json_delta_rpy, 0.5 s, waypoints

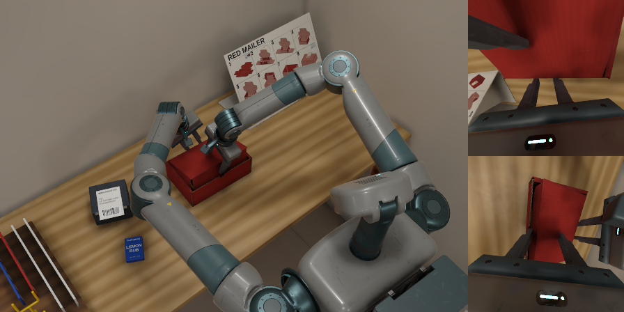R 664 3 119, 31 1 -95, 95 4 31, 69. L 798 10 70, 13 -34 -93, 1 94 -34, 36. Base. Camera -232 549 1413, 52 -36 -77, -57 -82 0

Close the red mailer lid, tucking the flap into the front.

{"right": {"position": {"x": -6.2, "y": 1.1, "z": -5.6}, "rotation": {"roll": 0.0, "pitch": 3.0, "yaw": 0.1}, "grip": 0.53}, "left": {"position": {"x": -1.2, "y": -0.2, "z": -0.6}, "rotation": {"roll": -0.1, "pitch": -0.1, "yaw": -0.1}, "grip": 0.44}, "base": {"forward": 0.2, "left": 0.2, "turn_left": 0.0}}
